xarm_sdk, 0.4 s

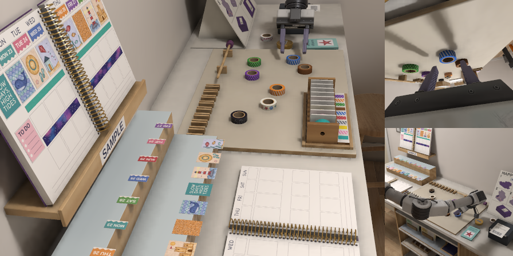R 702 -243 52, -10 67 -74, -99 -16 -1, 54. Camera 442 1105 647, 35 -77 -53, -93 -37 -8
arm.set_servo_cartesian([701.6, -243.4, 52.3, -179.6, 42.7, -80.6])
arm.set_gripper_position(421)

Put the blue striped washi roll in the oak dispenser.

arm.set_servo_cartesian([701.7, -243.5, 37.5, -179.6, 42.6, -80.7])
